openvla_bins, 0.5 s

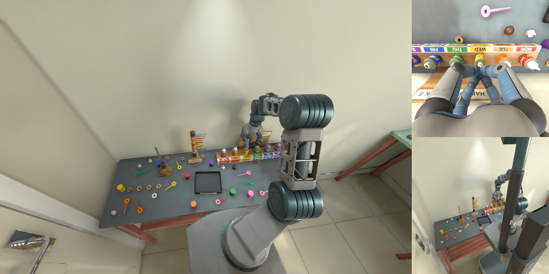R 253 37 863, 0 68 74, -79 -45 41, 2, tips 0 -10 157, 10 0 157, 0 11 157, -11 0 157. Base. Camera 788, 0 -68 -73

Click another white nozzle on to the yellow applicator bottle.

128 139 140 128 128 128 0 128 131 126 124 128 124 128 124 124 132 128 125 128 128 128
